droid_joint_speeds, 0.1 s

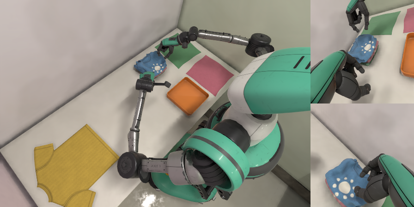R joints 67 60 -72 94 84 -38 8, 575 -196 155, 3 27 -96, 90 41 14, 13, tips 15 27 124, 15 67 125, 6 43 74, -10 40 66, -22 39 59. L joints 46 35 -52 108 55 -61 11, 472 -1 145, -4 -17 -98, -69 72 -10, 17, tips 15 -24 124, 15 -69 125, 6 -43 74, -10 -41 66, -21 -39 59. Torso joints 276. Base. Camera 129 442 992, 26 -39 -88, -71 -70 10

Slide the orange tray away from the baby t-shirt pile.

[0.00, 0.00, 0.00, 0.00, 0.00, 0.00, 0.00, 0.87, 0.000, 0.000, 0.000, 0.000, 0.000, 0.000, 0.000, 0.000, 0.000, 0.000, 0.000, 0.000, 0.000, 0.000, 0.000, 0.00, -0.02, -0.14, 0.18, 0.14, -0.11, -0.30, 0.83, 0.000, 0.000, 0.000, 0.000, 0.000, 0.000, 0.000, 0.000, 0.000, 0.000, 0.000, 0.000, 0.000, 0.000, 0.000, 0.000, 0.000, 0.000, 0.00]
